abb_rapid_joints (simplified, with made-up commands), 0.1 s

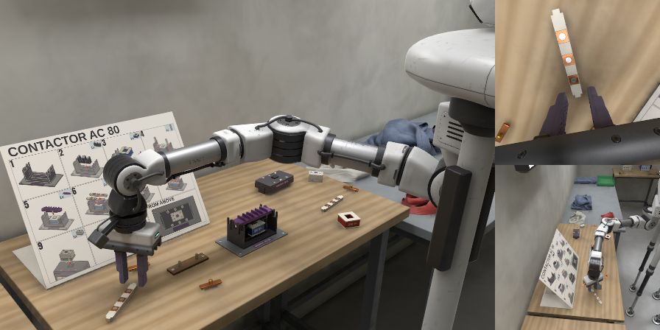R joints -34 97 -96 65 -81 87 -40, 498 591 887, 1 0 -100, 66 75 0, 30. Torso joints 603. Base. Camera -334 789 1465, 82 -44 -37, -47 -88 2
MoveAbsJ [-34.0,97.0,-96.5,65.3,-81.3,87.0,-39.7], v10, fine, tool0;
g_MoveTo 29.7;
Set_torso [603.1];
Set_base [0.0,0.0,0.0];

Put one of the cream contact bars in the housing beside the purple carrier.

MoveAbsJ [-33.7,96.2,-96.7,65.7,-81.6,86.1,-39.7], v100, fine, tool0;
Set_base [-0.1,-0.1,0.0];
